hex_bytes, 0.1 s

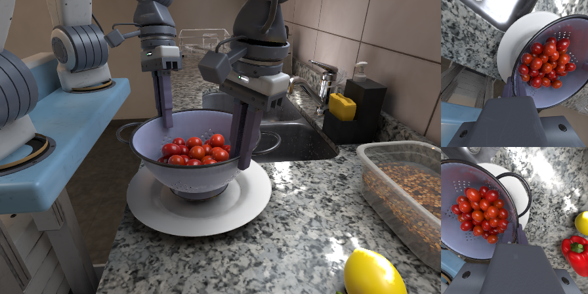R 26 215 356, -12 99 7, 70 14 -70, 8. L -112 217 504, 4 96 -27, 67 -22 -70, 6. Camera 506, -1 48 88, 100 2 0

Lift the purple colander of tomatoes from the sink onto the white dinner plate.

80080581A800800800FFF8067FB819800800800FFF
